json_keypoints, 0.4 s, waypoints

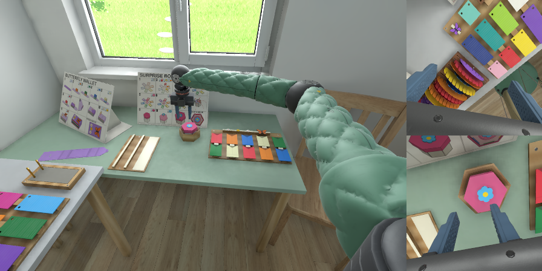R 916 -295 132, 0 0 -100, -51 -86 0, 49. L 435 612 378, 0 0 -100, 0 -100 0, 110. Head -25 37. Camera 139 -35 624, 72 -34 -60, -43 -90 1
{"right": {"points": [915.5, -294.7, 252.0, 933.2, -265.9, 131.9, 898.0, -324.7, 132.1]}, "left": {"points": [435.0, 612.1, 498.0, 434.6, 547.0, 378.1, 434.6, 677.0, 378.0]}, "head": [-0.441, 0.642]}

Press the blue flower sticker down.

{"right": {"points": [851.2, -255.8, 288.4, 871.4, -222.3, 168.3, 830.6, -290.4, 168.6]}, "left": {"points": [434.0, 612.5, 498.2, 433.8, 547.4, 378.2, 433.6, 677.4, 378.2]}}
